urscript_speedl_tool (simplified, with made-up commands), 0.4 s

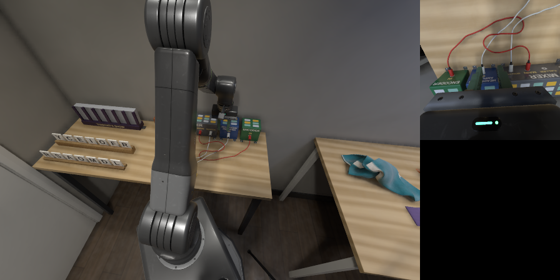R 65 579 591, 0 100 0, -99 0 14, 31. Camera 721, 0 75 66, 100 0 0

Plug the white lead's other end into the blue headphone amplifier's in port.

speedl(in_tool([0.076, 0.160, -0.118, -0.01, 0.00, 0.00]), a=5)
rq_move(69)
